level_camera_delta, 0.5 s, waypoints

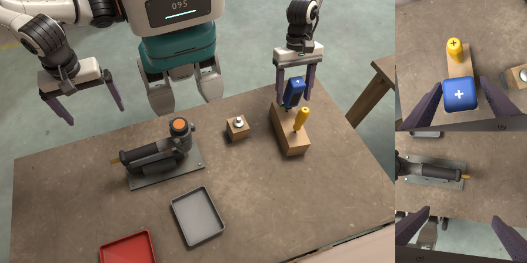R -313 586 412, 0 100 0, -95 0 -30, 128. L 262 699 521, 7 91 -40, -99 0 -16, 78. Camera 854, -5 86 50, 100 6 0

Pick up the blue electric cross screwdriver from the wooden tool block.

R500500500 L500500500500500500454
